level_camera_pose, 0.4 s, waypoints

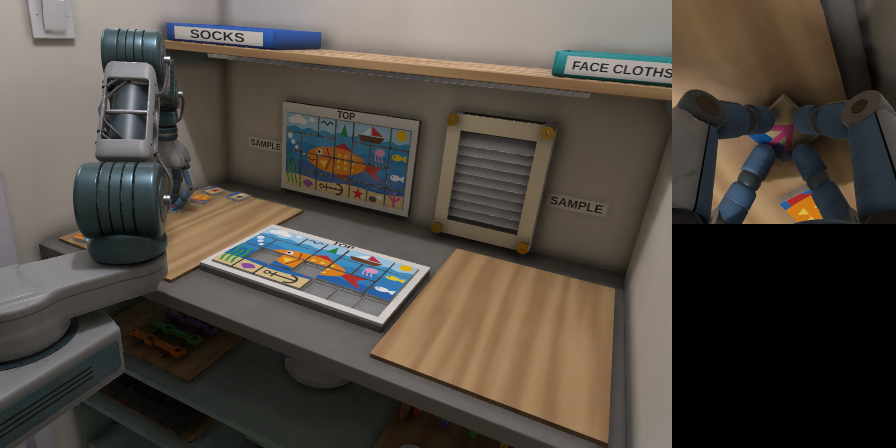R -385 425 1144, 0 100 0, 9 0 100, 28, tips 0 -23 155, 23 0 155, 0 24 155, -24 0 155. Base. Camera 455, 2 37 93, 100 -6 0
R404606536500600500509500600028t500500500i500500500m500500500r500500500 B500500500

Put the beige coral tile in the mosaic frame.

R404606536500600500509500600013t500510496i483500492m500483492r516500492
